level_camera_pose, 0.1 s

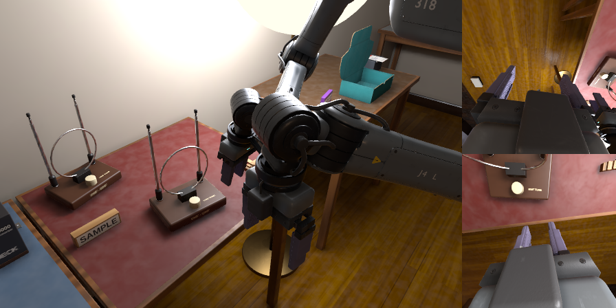R 5 534 684, -15 98 13, 64 0 77, 39. L 69 418 370, 0 100 0, -62 0 79, 94. Base. Camera 698, 0 56 83, 100 0 0
R501634421485598513564500577039 L517604342500600500438500579094 B500500500

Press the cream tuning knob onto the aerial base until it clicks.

done
